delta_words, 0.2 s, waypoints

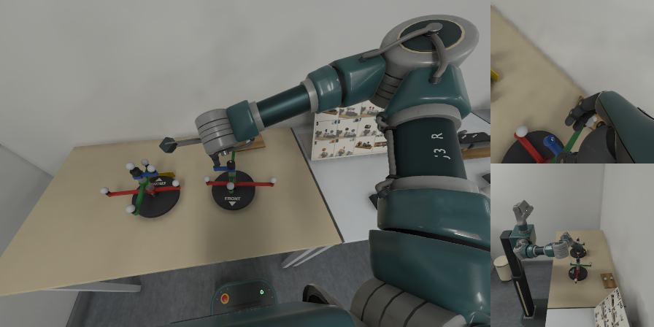R -94 412 344, 0 100 1, -26 -1 96, 38, tips 15 20 124, 23 73 126, 6 73 126, -10 40 66, -22 38 59. Base. Head -8 52. Camera 633, 0 79 61, 100 0 0

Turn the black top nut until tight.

R right 20 up 18 away 1 ccw 17 open 1t500500500i500500500m500500500l500500500 B500500501 E500500
